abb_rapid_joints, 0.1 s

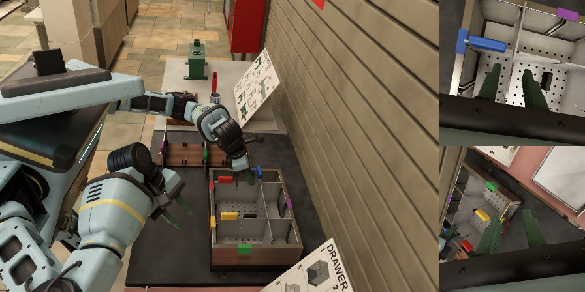R joints 120 48 -76 136 -104 96 126, 427 -167 292, 53 5 -84, -53 -76 -38, 33. L joints 93 27 -66 93 -131 93 62, 615 142 163, 45 5 -89, 10 -99 0, 33. Torso joints 447. Base. Camera 505 -709 938, -1 79 -61, 100 6 7
T_ROB_R: MoveAbsJ [120.2,47.8,-75.9,136.3,-103.7,95.7,126.1], vmax, fine, tool0;
T_ROB_R: g_MoveTo 32.8;
T_ROB_L: MoveAbsJ [93.3,26.7,-66.4,92.7,-130.8,93.2,62.3], vmax, fine, tool0;
T_ROB_L: g_MoveTo 32.7;
Set_torso [447.1];
Set_base [0.0,0.0,0.0];

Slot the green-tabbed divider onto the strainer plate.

T_ROB_R: MoveAbsJ [120.2,47.6,-75.9,136.2,-103.7,95.8,126.2], vmax, fine, tool0;
T_ROB_L: MoveAbsJ [95.8,29.4,-64.0,95.6,-126.5,95.0,57.7], vmax, fine, tool0;
Set_base [-0.1,0.1,0.0];
